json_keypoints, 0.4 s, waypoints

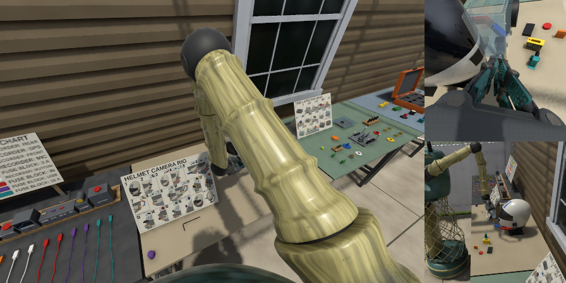R 702 -338 973, 41 -68 -61, -90 -18 -40, 7. Base. Head -15 40. Camera 133 -20 1683, 74 -20 -64, -25 -97 0
{"arm": {"points": [653.3, -256.9, 1046.8, 714.3, -335.7, 978.7, 690.5, -340.5, 968.1]}, "base": [0.0, 0.0, 0.000], "head": [-0.258, 0.699]}

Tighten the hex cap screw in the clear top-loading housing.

{"arm": {"points": [623.6, -263.0, 1021.5, 711.7, -336.3, 984.4, 700.7, -338.5, 967.9]}, "base": [0.0, 0.0, 0.001]}
